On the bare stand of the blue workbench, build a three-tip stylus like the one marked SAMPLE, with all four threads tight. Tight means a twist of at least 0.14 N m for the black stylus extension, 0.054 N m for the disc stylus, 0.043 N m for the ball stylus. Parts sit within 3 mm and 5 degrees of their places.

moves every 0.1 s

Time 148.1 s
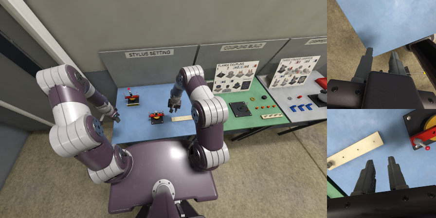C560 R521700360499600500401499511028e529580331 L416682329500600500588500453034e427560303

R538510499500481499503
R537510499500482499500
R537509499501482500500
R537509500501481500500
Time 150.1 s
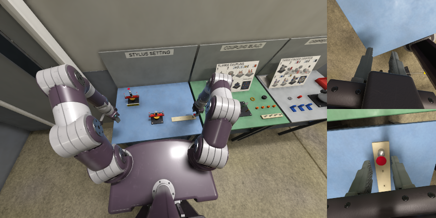C560 R569714361500600500523500403038e562593334 L415682329500600500588500453034e426560303

hold
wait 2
R499499499
hold
hold
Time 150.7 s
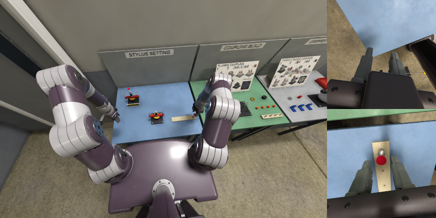C560 R569714361500600500523500403038e562593334 L416682329500600500588500453034e427560303

hold
R500508499500493500500
R500518499500486500500
R500525500500483500500
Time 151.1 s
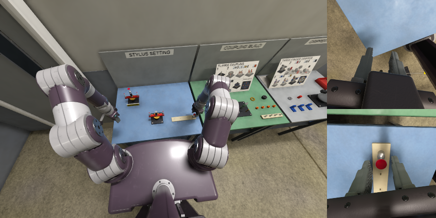C560 R569719361500600500536500407038e562596335 L416682329500600501588500453034e427560303

R500527500500483500500
R500524499500487500500
R500518498501492500500
R499510498
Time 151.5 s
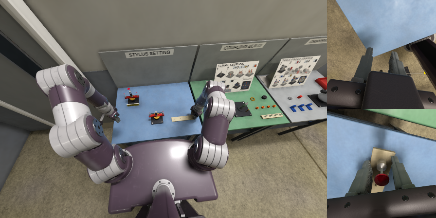C560 R569729361500600500552500414038e563607336 L415682329500600500588500453034e426560303

hold
R500499499
R500499499500500500500
hold
R500499499500500500462
hold
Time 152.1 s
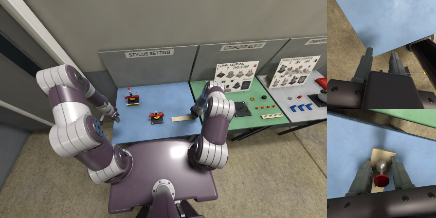C560 R569730361500600500552500414027e563608336 L416682329500600500588500453034e427560303

hold
hold
R500498499
R500492500
R500483500
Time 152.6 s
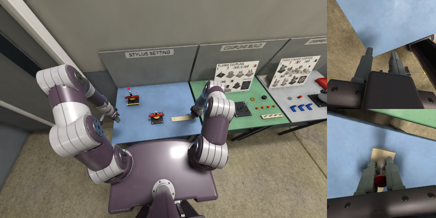C560 R569728362500600500552500414020e563606336 L415682329500600500588500453034e426560303

R500472499
R500464499
R500467498
R500474499
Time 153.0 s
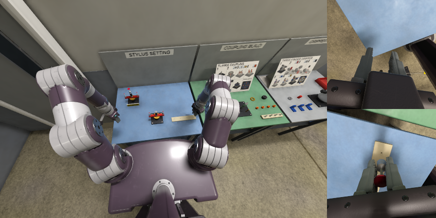C560 R569715361500600501552500414020e562594334 L416682329500600500588500453034e427560303

R500486499
R500496499
R500499500
hold
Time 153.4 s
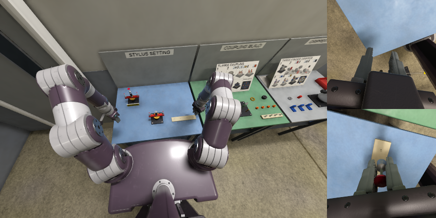C560 R569712361500600500552500414020e562591334 L415682329500600500588500453034e426560303

R498498499500499500500
R490496498500495500500
R479494497500490500500
R470492497500486500500
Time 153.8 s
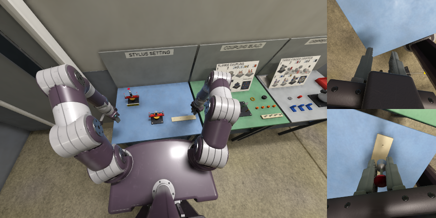C560 R564710361500600500558500419020e558589334 L415682329500600500588500453034e426560303

R465490496500484500500
R464489496500483501500
R464490497500482501500
R464491496500482501500
